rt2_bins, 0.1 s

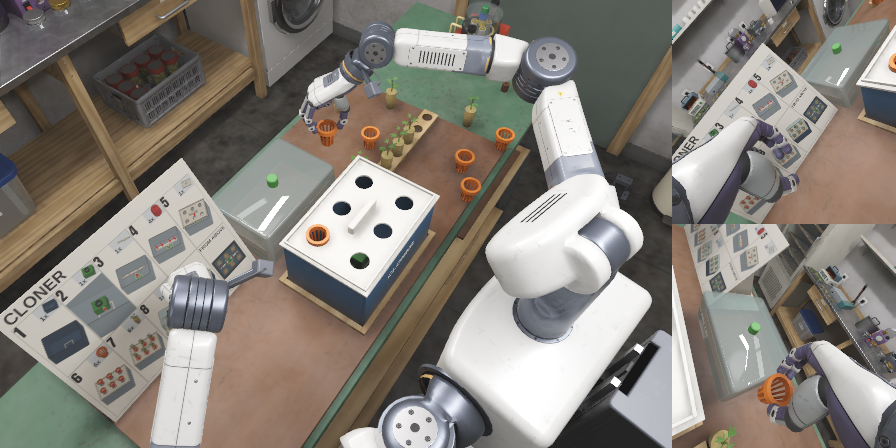R 649 -170 201, 1 0 -100, 65 76 0, 41, tips 15 18 124, 24 73 125, 6 74 125, -10 41 57, -22 41 52. L 468 289 218, -2 1 -100, -97 24 3, 28, tips 15 -25 125, 23 -69 125, 7 -68 125, -10 -40 66, -21 -39 59. Base. Camera 37 406 1022, 41 -40 -82, -71 -71 -1

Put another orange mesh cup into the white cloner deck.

0 114 137 135 127 129 134 184 128 128 128 128 128 128 128 128 128 128 128 128 128 128 128 128 128 128 128 128 128 180 128 128 128 128 128 128 128 128 128 128 128 128 128 128 128 128 128 128
